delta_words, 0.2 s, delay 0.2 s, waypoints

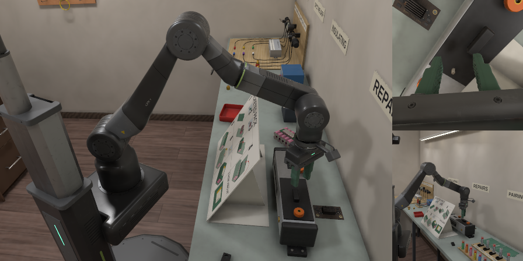R 268 645 676, 0 100 -1, -84 0 -55, 41. Base. Camera 787, -4 56 83, 100 6 0

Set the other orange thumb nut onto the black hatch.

R right 21 away 73 ccw 69 B500500500
